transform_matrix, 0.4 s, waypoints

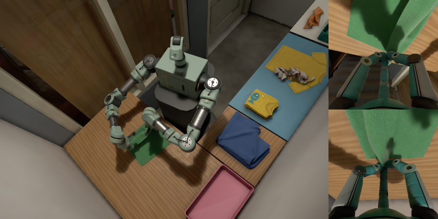R 555 -179 881, -2 -5 -100, 79 61 -5, 1, tips 0 -8 145, 15 7 145, 0 1 145. L 352 -70 921, -5 -11 -99, 62 -78 5, 4, tips 0 19 144, 5 3 146, -5 2 146. Base. Camera 674 439 2204, -32 -35 -88, -50 85 -16
right matrix: -0.609 0.793 -0.022 0.555 0.792 0.608 -0.051 -0.179 -0.027 -0.049 -0.998 0.881; gripper: 0.001; thumb: 0.000 -0.008 0.145; index: 0.015 0.007 0.145; middle: 0.000 0.001 0.145
left matrix: 0.782 0.621 -0.048 0.352 0.614 -0.782 -0.107 -0.070 -0.104 0.055 -0.993 0.921; gripper: 0.004; thumb: 0.000 0.019 0.144; index: 0.005 0.003 0.146; middle: -0.005 0.002 0.146
base: 0.000 0.000 0.000

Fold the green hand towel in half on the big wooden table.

right matrix: -0.610 0.793 -0.009 0.568 0.792 0.609 -0.026 -0.148 -0.015 -0.023 -1.000 0.859; gripper: 0.027; thumb: 0.000 0.016 0.129; index: -0.016 -0.010 0.122; middle: 0.027 -0.016 0.118
left matrix: 0.783 0.621 -0.031 0.369 0.619 -0.783 -0.052 -0.025 -0.057 0.021 -0.998 0.886; gripper: 0.030; thumb: 0.000 -0.001 0.133; index: -0.030 0.017 0.114; middle: 0.028 0.016 0.115
